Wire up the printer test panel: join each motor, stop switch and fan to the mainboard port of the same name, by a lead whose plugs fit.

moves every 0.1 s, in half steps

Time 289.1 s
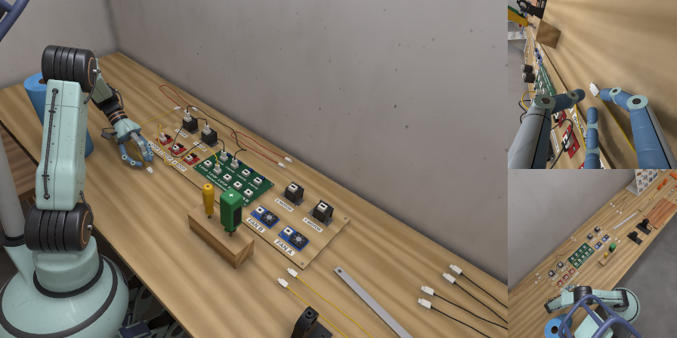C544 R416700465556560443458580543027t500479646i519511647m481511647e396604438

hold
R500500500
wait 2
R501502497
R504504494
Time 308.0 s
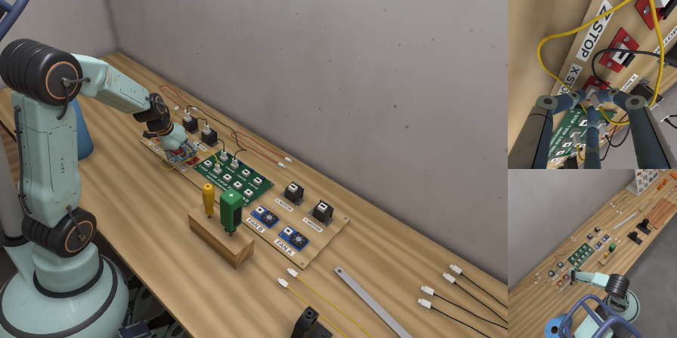C544 R451697471530592526562460568023t500480647i517510647m483510647e407582394

R505486506485500516500i501500500
R506484508483500521500i500499500m500499500
R506484508483500521500t500505500i495497500m504497500
R506482508483500521500
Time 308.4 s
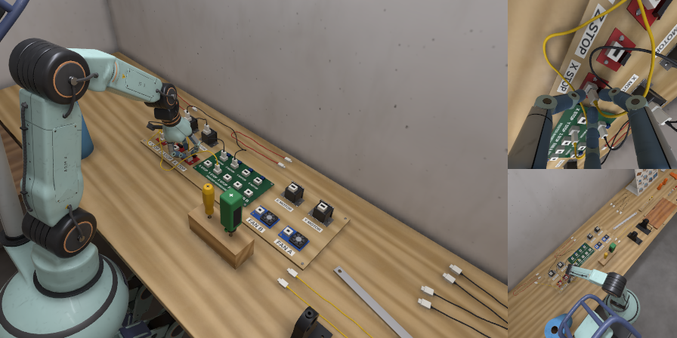C544 R452694472517597515566477571023t500481646i517510647m483510647e409584398

R506484508484500518500t500505500i495497500m504497500
R505490506490500511500t500505500i495497499m504497500
R501498502t500505500i495497499m504497500
Rt500505500i495497500m505497500
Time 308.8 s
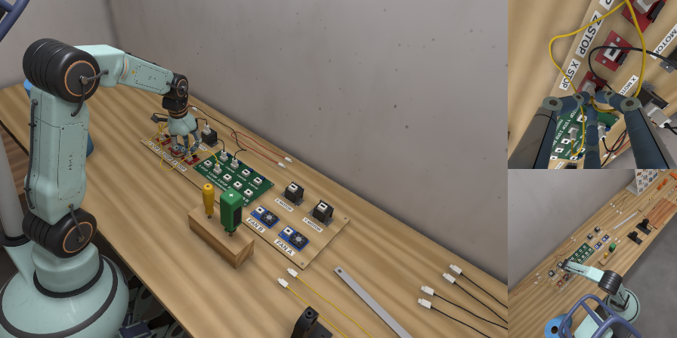C544 R452692473509599508568489573009t500488647i511506647m488507647e411585402

Rt500505500i496498500m505497500
Rt500505500i496498500m505497500
Rt500505500i495497500m505497500
R500502500t500501499i498499499m502499499
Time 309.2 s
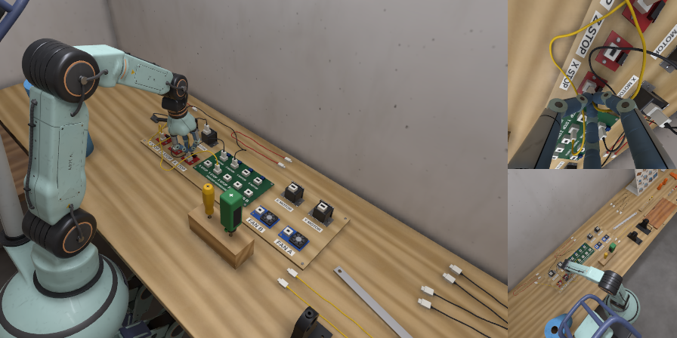C544 R452692473509599508568488573001t500492647i508504648m492505648e411585402

R500506500t500508496i489494494m511494494
R499508498t500516491i481489486m520489486
R497508497t500520489i476486482m525486482
R497510497
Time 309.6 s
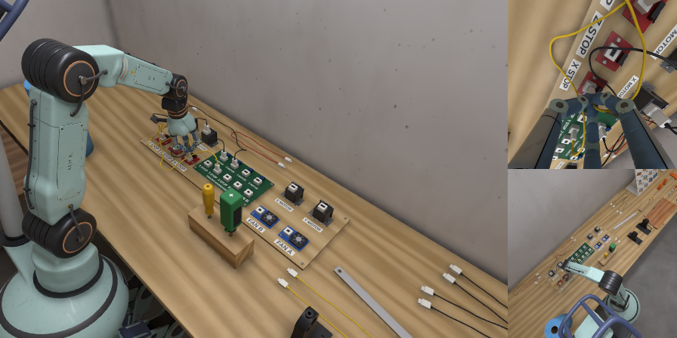C544 R452692473509599508568488573000t500494646i506504646m492505647e411585402

R498512496498500501500t500515492i481489488m520488487
R498518496t500510495i487492492m515491491
R499524498t500506497i492495496m510494495
R500524500
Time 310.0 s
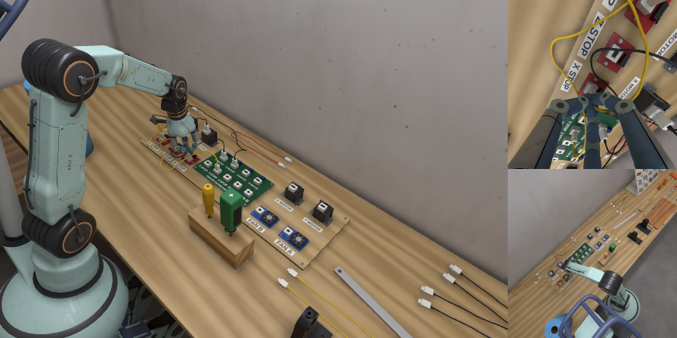C544 R452693472509599508568488573000t500494647i506503647m492505647e411585402

R500528500
hold
Rt500507496i490495495m511493494
Rt500508496i489494494m512493493
Rt500509496m513492493
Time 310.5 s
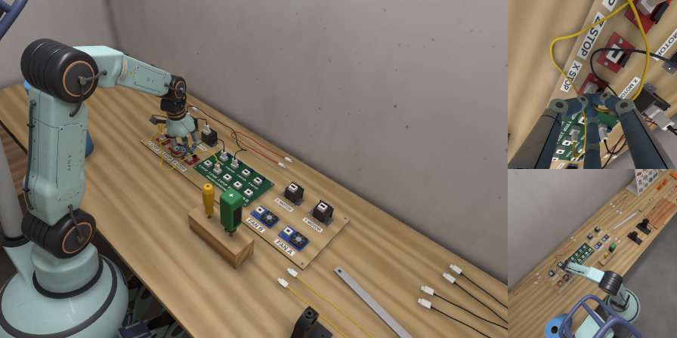C544 R452693472509599508568488573000t500493646i506503646m492505647e411585402

Rt500509495i488493493
R502522499t500504497i494497496m508495495
R502514499t500493499i504503499m498501498
R500508500t500486500i511507500m490505499
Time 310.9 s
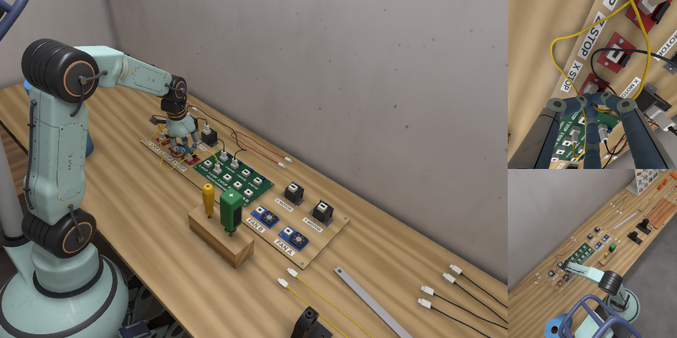C544 R452694472509599508568488573002t500491645i508504645m492505646e411585402

R499496498t500486501i512508501m489506501
R490476492500498500500i512508502m488507502
R482460484501494497500i506503501m495503501
R480460485500484491500i501501500m499501500
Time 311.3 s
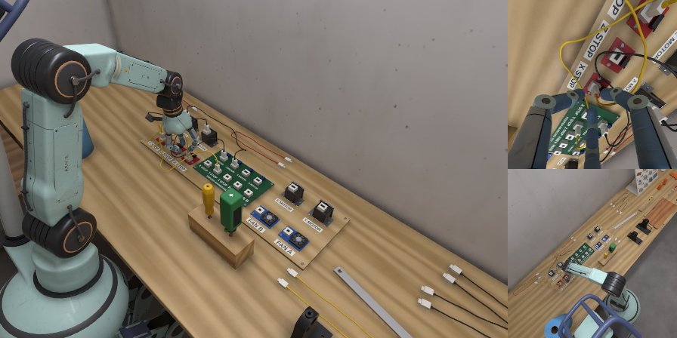C544 R449688470510599508565487575028t500478647i519511647m481511647e409584398

R482466491500474485500t500501500
R485472500501468482500t500501500i499499500
R485474507501466482500
R487478515499466483500
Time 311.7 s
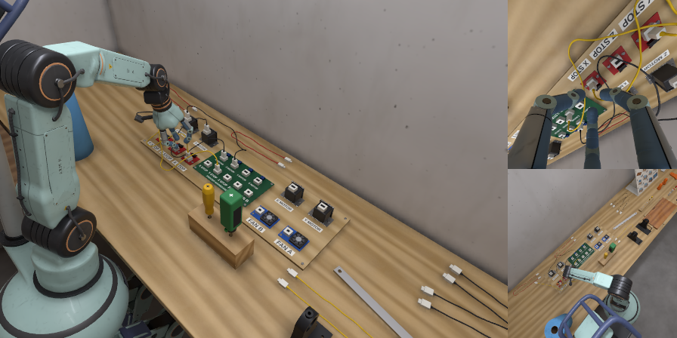C544 R446682470521597512543480588026t500479647i519511647m481511647e405581391

R490480520499468483500
R491482524499468483500
R489484525499468483500
R490486527499466483500
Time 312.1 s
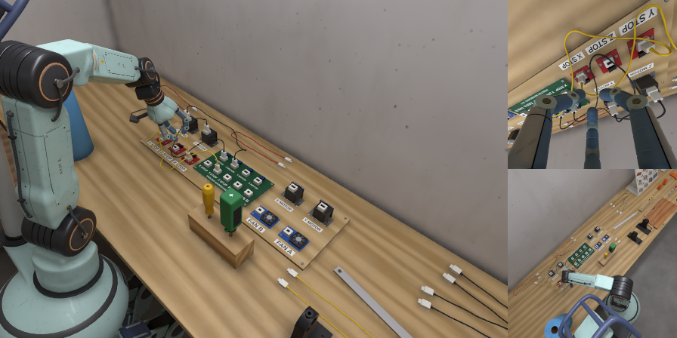C544 R444678476529594517517477596026t500479647i518510647m481511647e404581389

R491490528496466482500t500499500
R492490530496468482500
R490492531496468482500
R490494531496468482500
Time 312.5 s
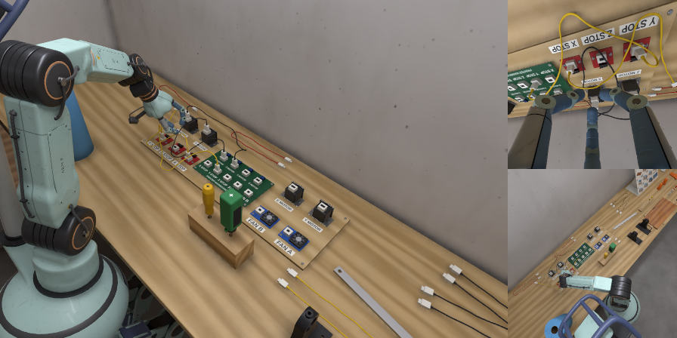C544 R442676482537590523490480597027t500478647i518510647m481511647e404581391

R490494531495466480500
R490494531495468480500
R490496531496468482500
R491498533496468482500
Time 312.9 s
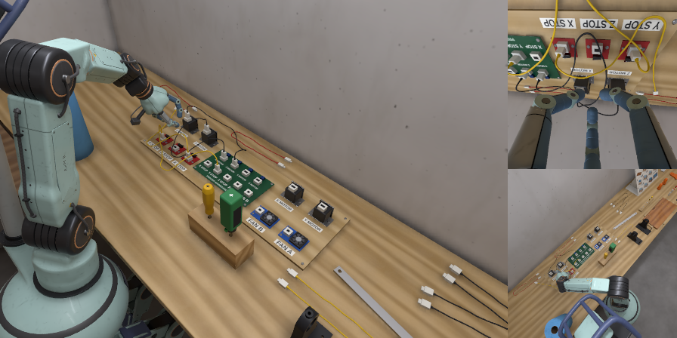C544 R440674489543585529464486592027t500478647i518510647m481511647e405582393

R491500533493468481500
R491500533493470479500
R491500533493470481500
R489502534493468481500
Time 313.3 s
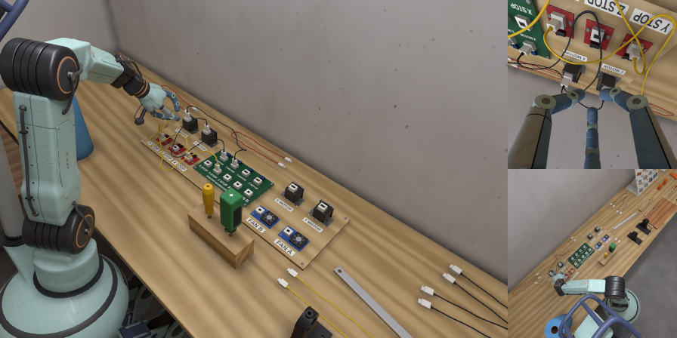C544 R438674497548580536442498582027t500478647i518510647m481511647e405583397

R489502534494468478500
R489500534494470478500
R491500533493470479500
R492500535493470479500
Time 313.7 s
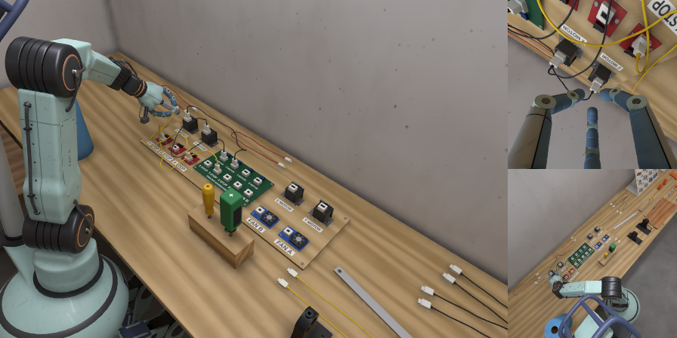C544 R436674504551575543426512566027t500478647i518510647m481511647e404584401

R490502536494470478500
R490502536494470478500
R490500536493470479500
R490500536492470477500
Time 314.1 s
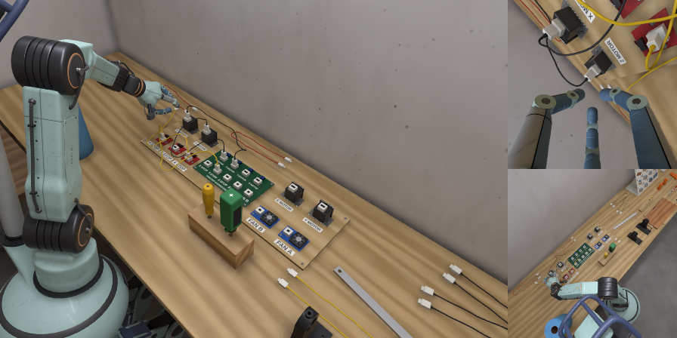C544 R434674513552569551416528547027t500478647i518510647m481511647e404585406

R490500536494470477500
R490502536494470477500
R492502535494472477500
R492504535494472477500
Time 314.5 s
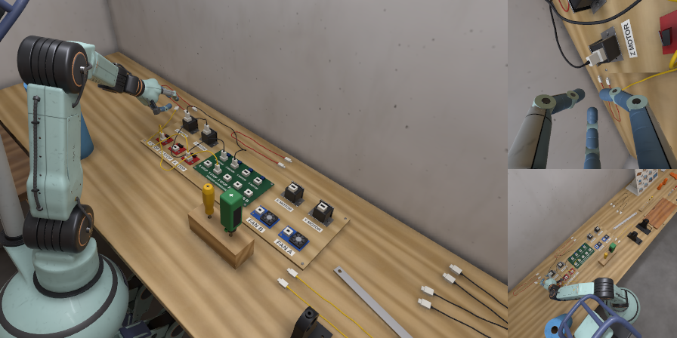C544 R432675520551563559415545526027t500478647i518510647m481511647e404587410

R490506536492472477500
R490508536492472477500
R490512536491472476500
R492514535491472476500
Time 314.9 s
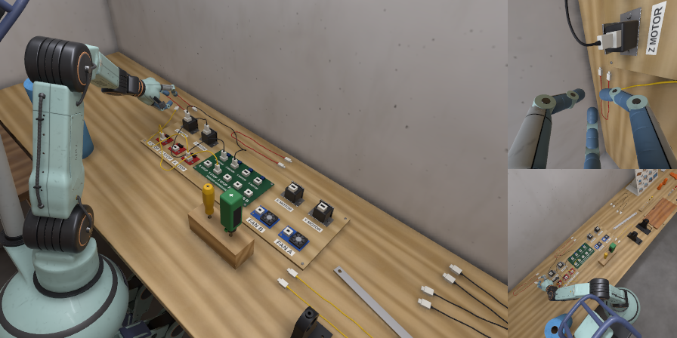C544 R430677528549558565421561505027t500478647i518510647m481511647e403589416

R491516533492472477500
R493520532491472476500
R492524530489474476500
R494526529489474476500
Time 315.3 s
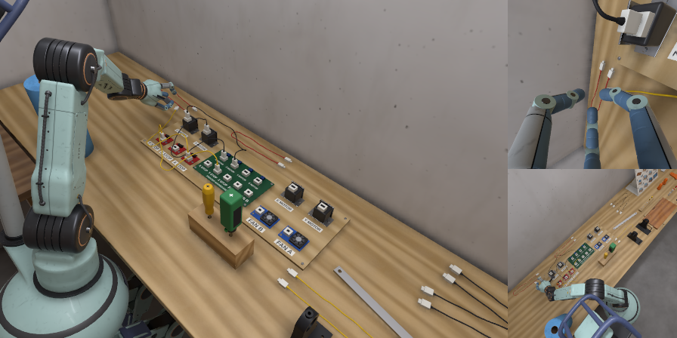C544 R428681535545555570434574485027t500478647i518510647m481511647e404593422

R493526528489472476500
R494528525489472476500
R496530524489474476500
R496532524488474475500
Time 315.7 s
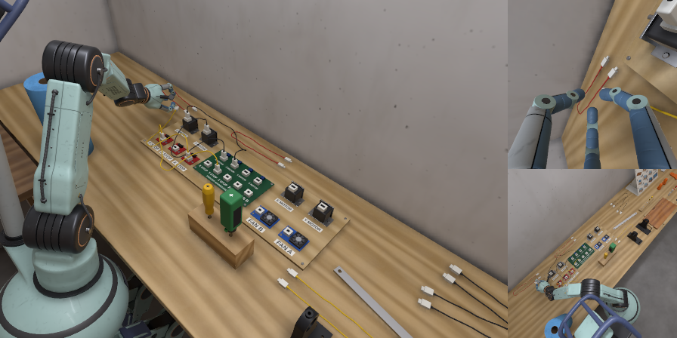C544 R426688541540554574453582466027t500478647i518510647m481511647e404596428

R498534523488474475500
R500536520487474477500
R500536515488476479500
R501540513492482484500
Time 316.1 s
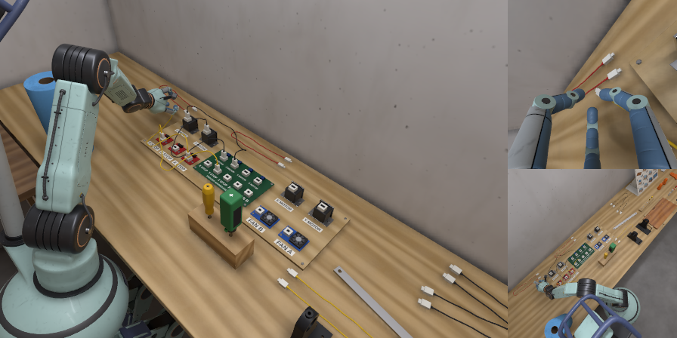C544 R426695545535554576475584452027t500478647i518510647m481511647e405601433

R503540512497492493500
R503526507
R502510504500500500500
hold
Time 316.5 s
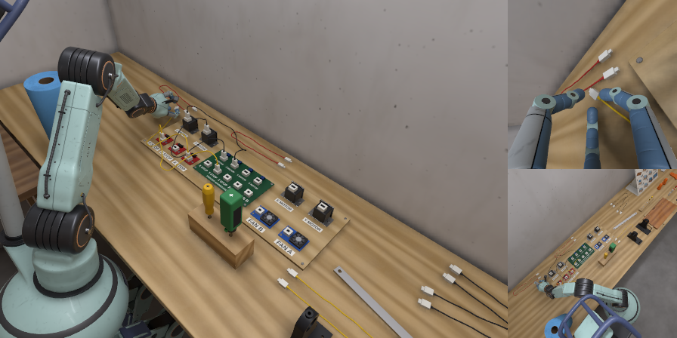C544 R427700547535554577478584451027t500478647i518510647m481511647e406604437

R500502500
hold
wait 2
R501500502
R503502505500496500500
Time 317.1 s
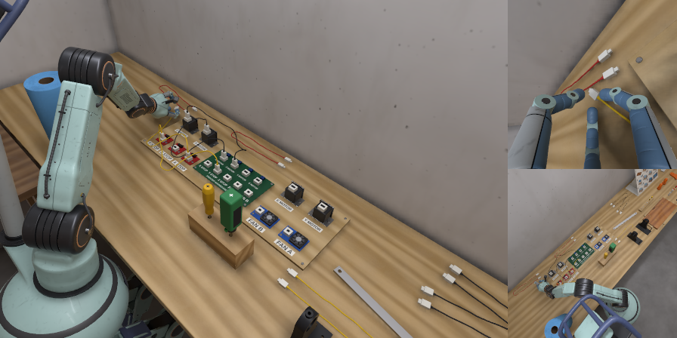C544 R427700547535554577478584451027t500478647i518510647m481511647e406604437

R503504507500494500500
R504506509500494500500
R502506510500496500500
R502504510500496500500
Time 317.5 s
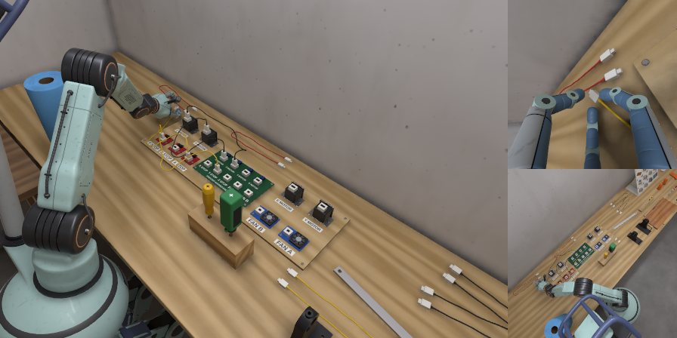C544 R427702549532554578480584450027t500478647i518510647m481511647e407606438

R502504510500494500500
R504504509500494500500
R505504511500494500500
R502506510500494500500
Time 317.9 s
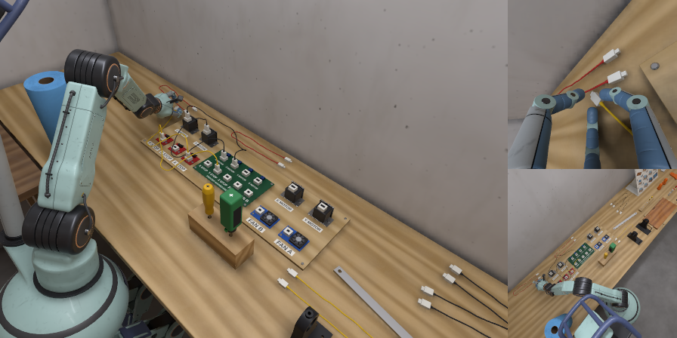C544 R428703551529554579482584449027t500478647i518510647m481511647e408607439

R502506510500494500500
R503504505
R501504502
R500506500
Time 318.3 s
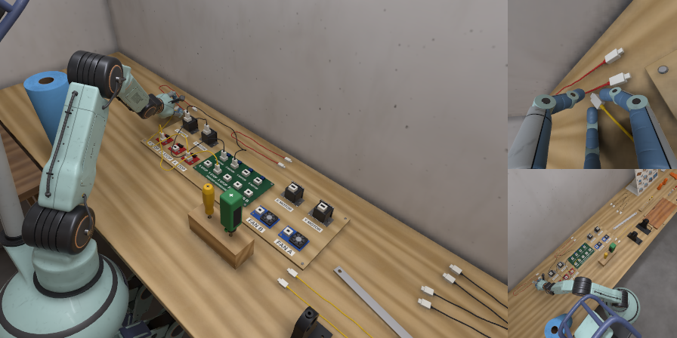C544 R428704552526554580483584449026t500478647i519510647m481510646e409608440

R500500500i500501500
hold
hold
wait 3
R500502500t500503500i498500500m502499500
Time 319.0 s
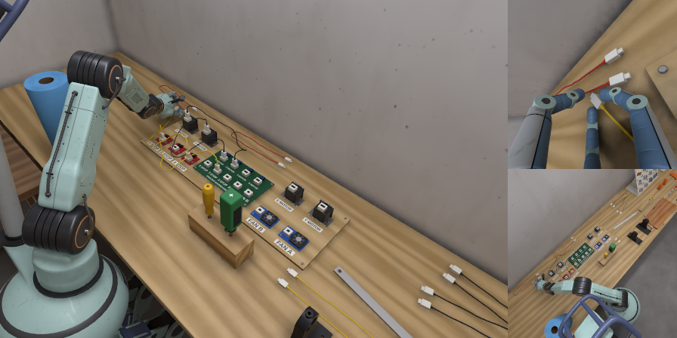C544 R428704552527554580483584449026t500478647i518510647m482510646e409608440

R500504500t500505500i496498500m504498500
R500506500t500505500
R501506502t500505500i496498500m504498500
R501506502t500505500i495499500m504498500
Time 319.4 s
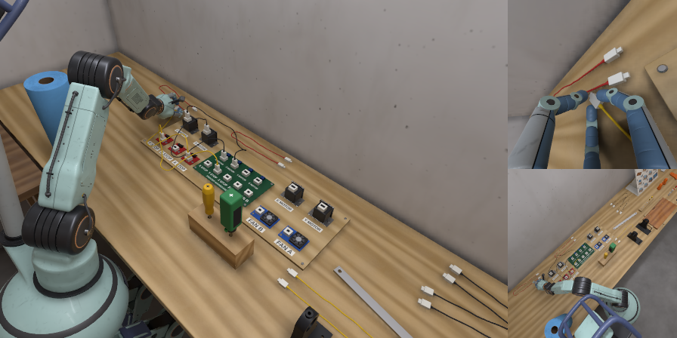C544 R428704552526554580483584449016t500484647i515507646m485507646e409608441

R500508500t500505500i500501500m500501500
R500508500t500505500i500502500
R501508502t500505500
R500510500t500505500
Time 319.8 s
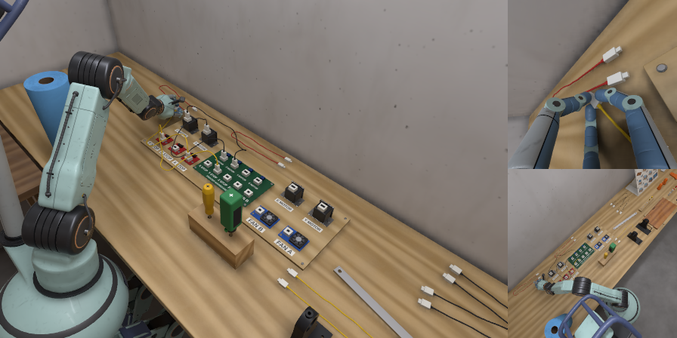C544 R428705552527554580483584449010t500491647i514505646m485505646e409609441

R500512500t500506500
Rt500502499i498502500m502502500
R501514502t500506495i491499496m509499496
Rt500511492i483495491m517495491
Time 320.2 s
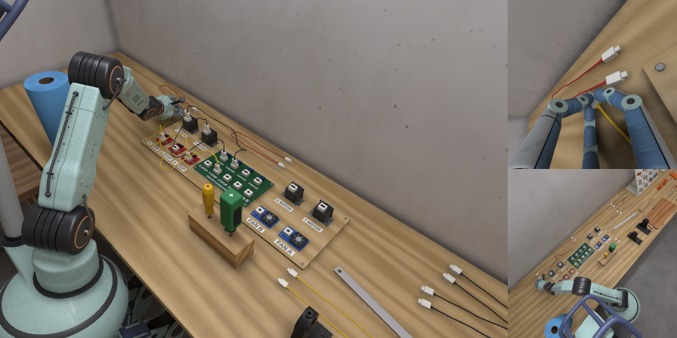C544 R428705552527554580483584449006t500494645i513502645m486502645e409609441

Rt500515490i479493488m521493488
Rt500513492i480495489m520495489
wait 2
R499504503
R499498503
R501490502
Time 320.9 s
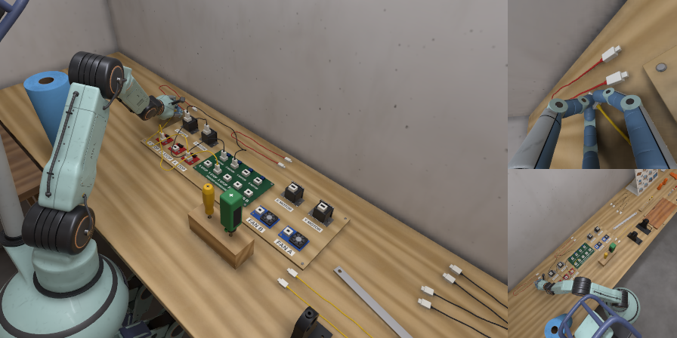C544 R428705552526554580483584449004t500496644i512502644m487503644e409609441

R500484500
R500486500t500509494i480493488m521494488
hold
hold
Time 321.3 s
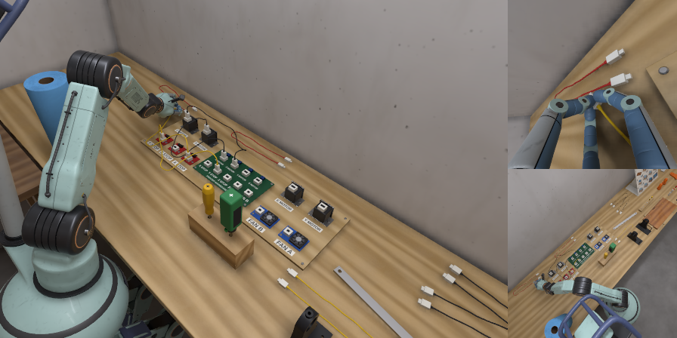C544 R428703552526554580483584449003t500497644i512503645m487503644e409608440

hold
R498478496502504504500
R496456491504508509500
R487444477508514516500t500508496i479494488
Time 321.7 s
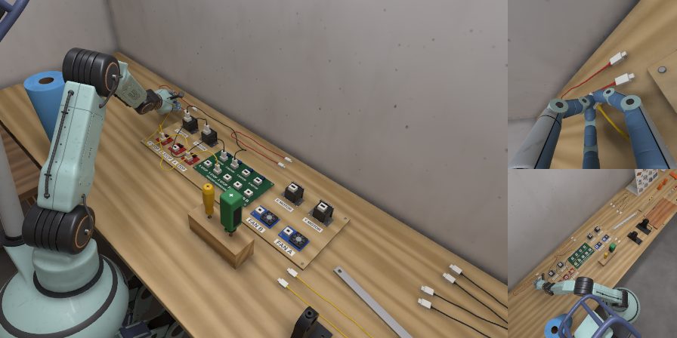C544 R428697551527554580477584451003t500497644i512503645m487503644e408605437

R482444466509520524500
R478446457508524527500
R477450451507524530500
R474454448507524530500
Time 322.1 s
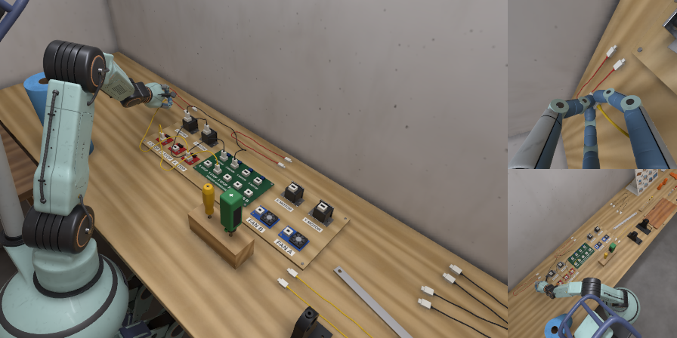C544 R423685541530555578452580463003t500497644i512503645m487503645e406596427

R476456447507522530500
R479460446505522529500
R484464441505524529500
R485470439505524529500i478494487m522494487
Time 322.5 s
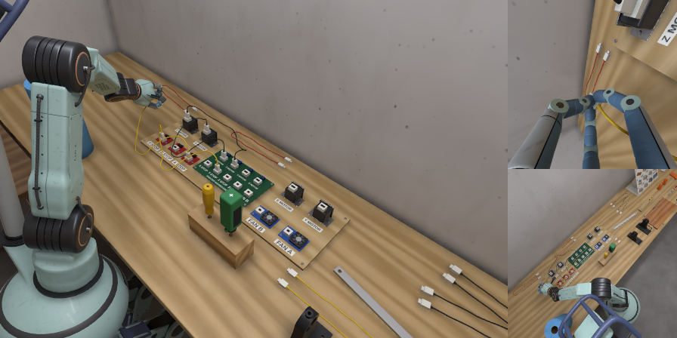C544 R419677529531558576431568477003t500497644i512503645m487503645e404588414

R488474437505524529500
R494478434505524529500
R496480434503524530500
R497482435503524530500
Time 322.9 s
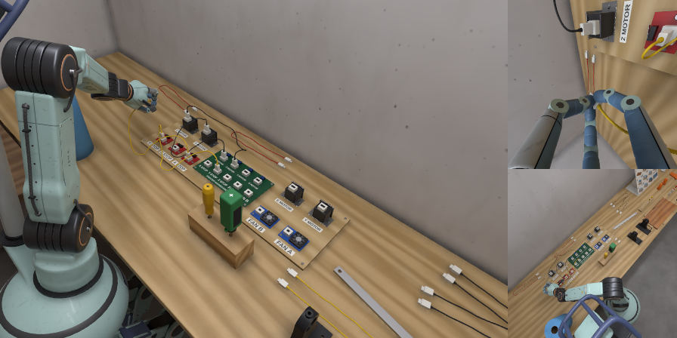C544 R417672514531562572414551493003t500497644i512503645m487503645e404583400

R497484435504524527500
R497484435504524527500t500507496i478494486
R497484435505524529500
R497486437505524529500
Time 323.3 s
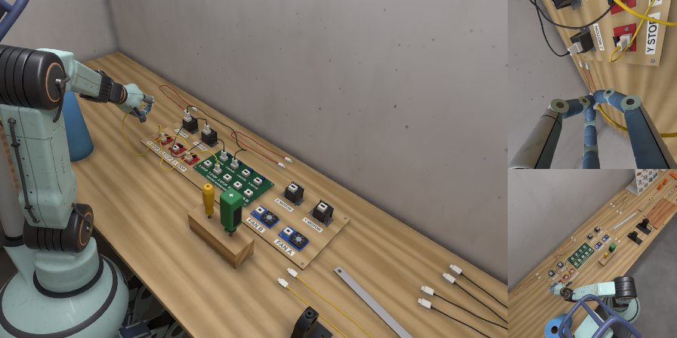C544 R416668500530566569406532511003t500497644i512503645m487503645e404580385

R497486437505526529500
R500486438506526528500t500506496m523494486
R503488439506524528500
R508490441506526526500
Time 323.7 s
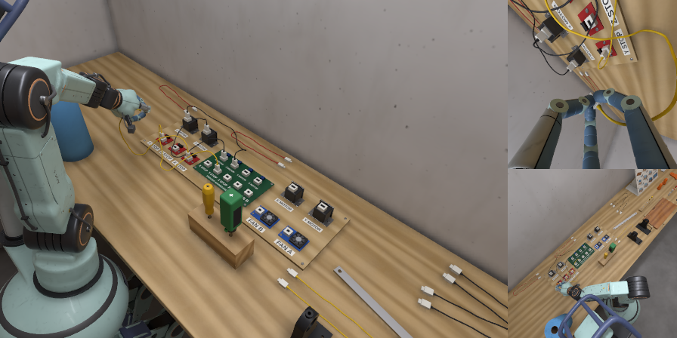C544 R417665486529569566405511530003t500497644i512503645m487503645e404580370

R514492445505528524500t500506497i477494486m523495486
R521496451505528524500
R525498453505528524500
R528500456504530522500
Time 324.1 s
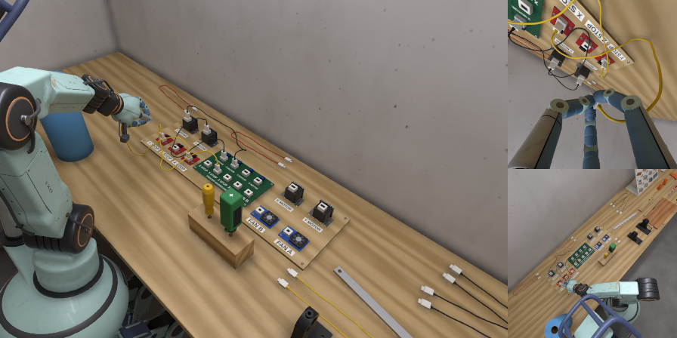C544 R422665475530572563413493550003t500497644i512503645m487503645e402581359

R530502460503532521500
R533504462503532521500
R533504462505532520500t500505497
R531504463504532518500
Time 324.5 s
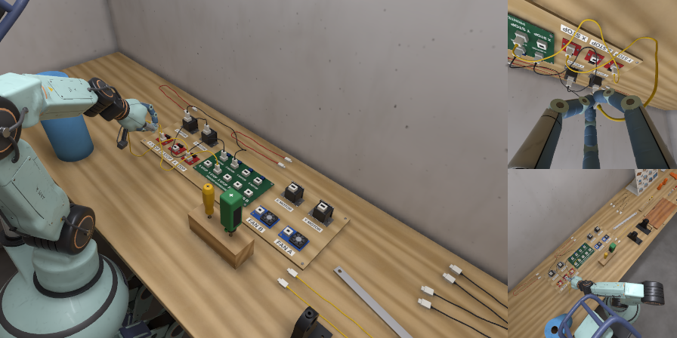C544 R429665467533575558430479568003t500497644i512503645m487503645e397582353

R531504463504532518500
R532504465504532518500
R532502465506534517500m524495486
R531502466506534517500i477495486
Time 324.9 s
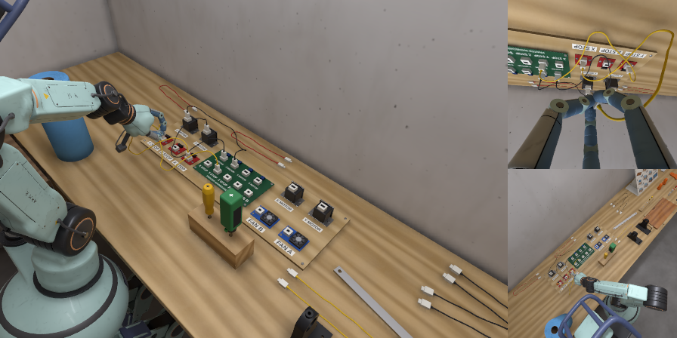C544 R436666459536577552452468582003t500497644i512503645m487504645e392582350

R531504466506532517500
R531504466508532516500
R531502466508534516500
R531502466507534515500
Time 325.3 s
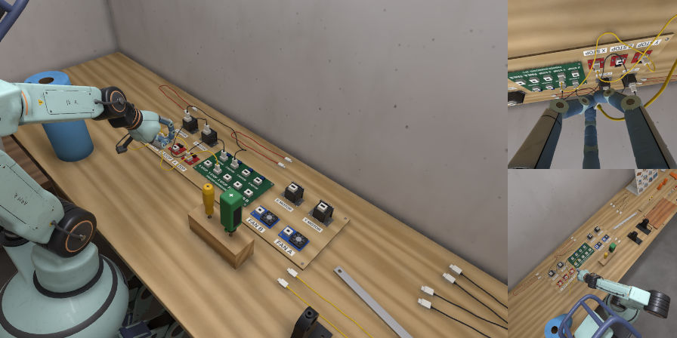C544 R442667452539580547478458588003t500497644i512503645m487504645e385583349

R531504466507534515500
R531504466509534515500i476495485m524495485
R531502466509534515500
R530502469509532514500
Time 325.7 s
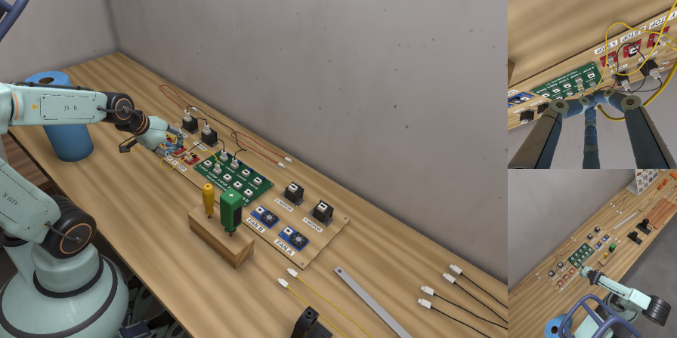C544 R449668444540581542506452587003t500497644i512503645m487504645e379583351

R530504470509534514500
R531508472509534514500t500505498
R533512476507532515500
R533520487506532517500
